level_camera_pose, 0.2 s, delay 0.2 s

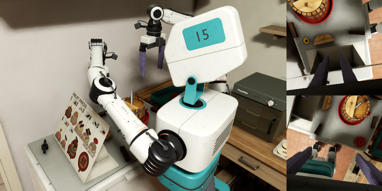R 54 386 980, 0 100 0, 63 0 78, 128. L -201 538 992, 1 100 -1, 59 -1 -81, 30. Base. Camera 861, 2 47 88, 100 -4 0
R514596495500600500563500578128 L450635498501600499559499419030 B500500500

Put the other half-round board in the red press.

L450634498 B500500608
